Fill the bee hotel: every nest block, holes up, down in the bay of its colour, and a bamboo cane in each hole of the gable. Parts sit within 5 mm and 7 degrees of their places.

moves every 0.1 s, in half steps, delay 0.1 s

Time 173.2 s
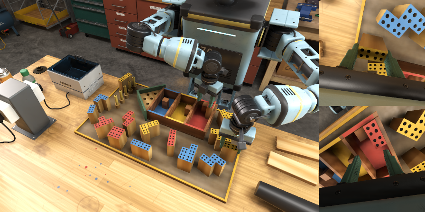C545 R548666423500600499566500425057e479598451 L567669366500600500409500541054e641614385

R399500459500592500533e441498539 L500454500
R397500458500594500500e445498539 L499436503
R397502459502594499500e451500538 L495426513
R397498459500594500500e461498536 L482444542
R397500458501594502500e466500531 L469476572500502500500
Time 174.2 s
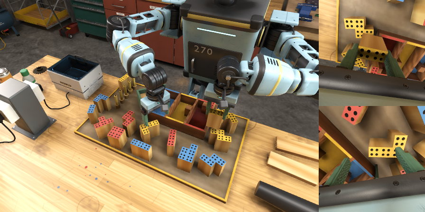C545 R493668402501600500416501445098e456599468 L554652396500600500409500542054e632605384

R473504488498526501500 L449498623500504500500
R489500496 L451500622e407490514
R497500499498502501500 L451500622e402488521
L450500620503502501500e399490529
L451500613
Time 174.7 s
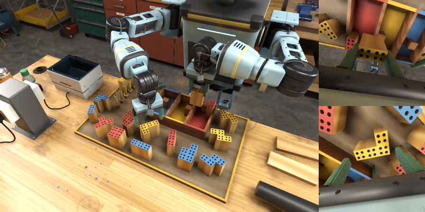C545 R487669400500600500408500462098e455600469 L540652429500600499410500544054e608602387

L461498591502502499500
L471502566
L486514535
L496528511
L500534500
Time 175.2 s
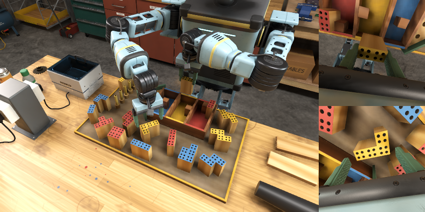C545 R487668400500600499408500461098e455600469 L532654447500600500411500545054e588602395

L502530499
L500516500
hold
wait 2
L499502498
L497506497
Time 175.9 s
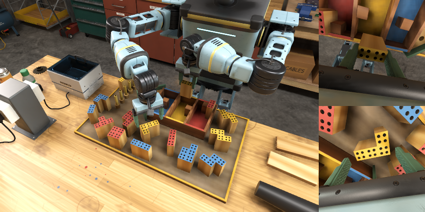C545 R487669400500600499408500461098e455600469 L532659447500600500411500545054e588606395

L495510498
L495510498
L497510497
L497510499
L500510500
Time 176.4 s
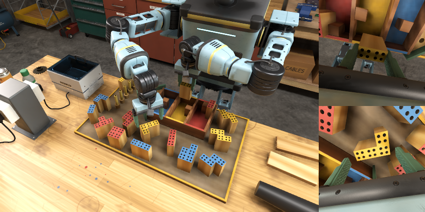C545 R487669400500600500408500461098e455600469 L531662446500600500411500545054e588607395

L501508502
hold
L500502500
hold
hold
R499508498 L500508500
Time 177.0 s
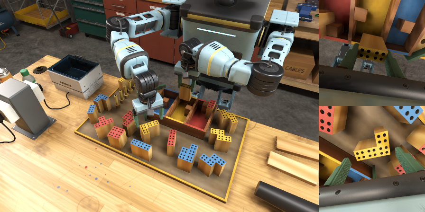C545 R487669400500600500408500461098e455600469 L531664446500600500411500545054e588608395

R499516498 L499520503
R499528498 L499536503
R500534500 L499546503
R500534500 L499546503
R502526499500500500494 L499536503e498514501
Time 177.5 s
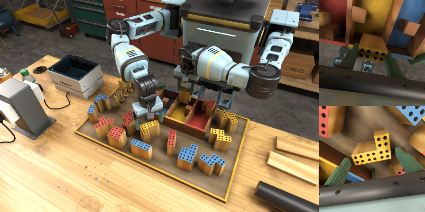C545 R487674399500600500408500461098e455603468 L531671447500600500411500545054e588612395

R502516499 L501520502
L500510500
R500502500
hold
hold
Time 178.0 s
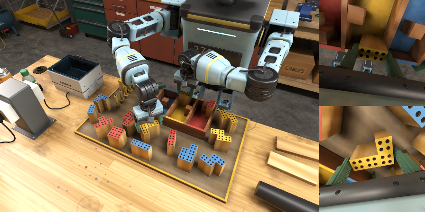C545 R487678399500600500408500461092e456605468 L530676447500600500411500545054e587615395

R500500500500500500479 L500500500501500502510
L500500500501500502506
L500500500500500500500
hold
hold
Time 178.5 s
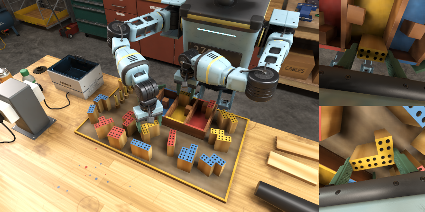C545 R487678399500600500408500461082e456605468 L530676447500600500411499545060e587615395

hold
R500486500 L500486500
R500468500 L500472500
R499436498 L502458499
R500412500 L506454495500504500500
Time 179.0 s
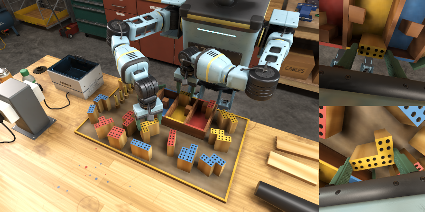C545 R487673399500600500408500461082e455603468 L530672447500600500411500545060e587613395

R503400501500496500500e503446507 L524468480500514500500
R506412504503486501500 L547488463500524500509
R517442508503464501500 L572498442500538500500
R527474512500442500500 L592502427500548500500
R536492516500422500500 L600502421498552501500e633494463
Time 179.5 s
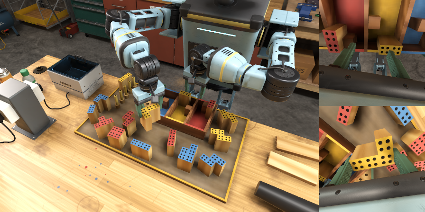C545 R490653401500600500417500445082e456593470 L542667437500600501423499564069e599609390

R542498520500412500500 L603500422498554501500e639490475
R545500521500408500500 L603500422500556500500e644494488
R543500522500406500500 L600502421500554500500e644500502
R543500522502406499500 L593508426498550501500e632502514
R543500522501406497500 L581512436498544501500
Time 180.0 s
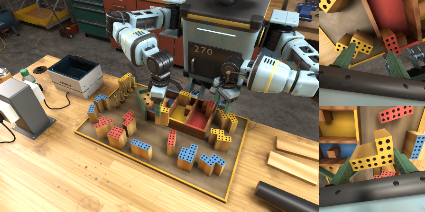C545 R501652406499600500485500401082e456593469 L570667416499600500463499593069e637609384

R543500522499406498500 L553508458499530498500
R542498520500406500500e509500491 L527504478499516498500
R541500521500408500500e512498488 L509502491
R541500521500412500500e510502489 L503500497500502500500
R534500517500424500500e508506490
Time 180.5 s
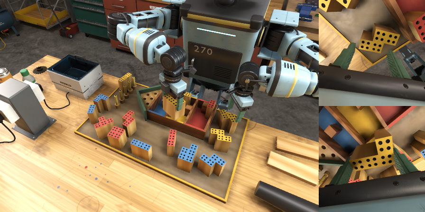C545 R512652411500600500566500425082e458594467 L580669408500600500482500598069e655609388

R527500512500442500500e507504492
R515520508502466499500e504512494
R506534504502486499500
R501538502
R500530500
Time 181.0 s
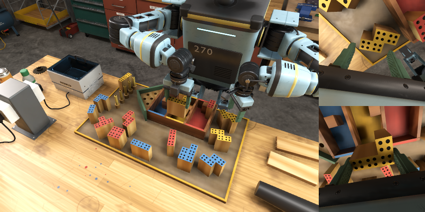C545 R517657414500600501589501454082e460597465 L580669408500600500482500598069e655609388

R500516500
hold
R500500500
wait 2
R501502502
R503506505
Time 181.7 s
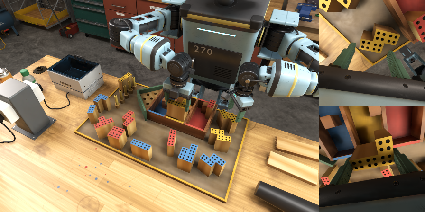C545 R517660414500600501589500454082e460599464 L580668408500600500482500598069e655609388

R502510508
R500510504
R500510500
R500510500
hold
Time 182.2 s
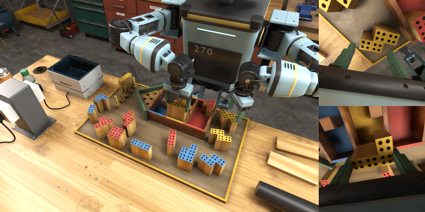C545 R518663415500600501589501454082e459600464 L580668408500600500482500598069e655609388

hold
hold
R500508500 L502508499
R500520500498498501500 L502518499
R501536497 L502530499
R501546497 L502536499
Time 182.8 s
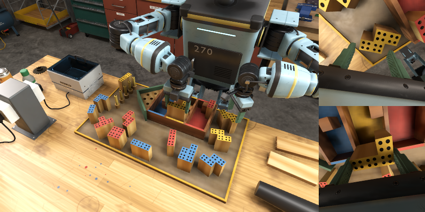C545 R518666415499600500589501454082e459602464 L581670408500600500482500598069e655610388

R500546500 L500534500
R500534500 L500526500500500500495
R500520500 L500514500
R500510500 L500508500
hold
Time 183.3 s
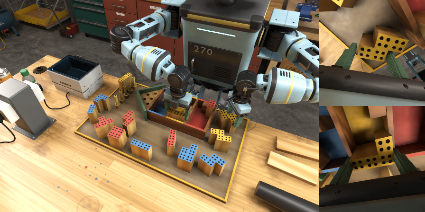C545 R518676415499600500589501455082e460607463 L581678408500600500482500598064e655614388

hold
R501500502500500500510 L500500500500500500479
R501500502500500500506
R500500500
hold
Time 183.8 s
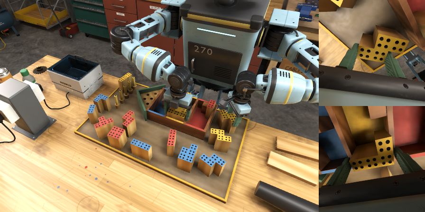C545 R518676415499600500589501455088e460608464 L581678408500600500482500598054e655615388

hold
hold
R500488500 L500486500
R500474500 L500468500
R500458500 L499438498
R497452503e496468506 L500412500e502450499
